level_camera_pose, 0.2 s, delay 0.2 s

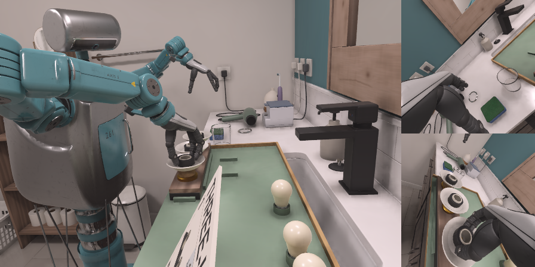R -67 259 671, -1 100 0, 77 1 63, 43, tips 15 18 124, 25 75 125, 7 76 125. L -3 141 1178, 0 100 0, -99 0 11, 96, tips 15 12 123, 21 -106 124, 4 -106 125. Base. Camera 368, -3 28 96, 100 9 0
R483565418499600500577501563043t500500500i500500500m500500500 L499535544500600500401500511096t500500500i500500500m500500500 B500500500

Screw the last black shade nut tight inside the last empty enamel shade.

R483564418499600500600501496028t502522495i498488498m499488497
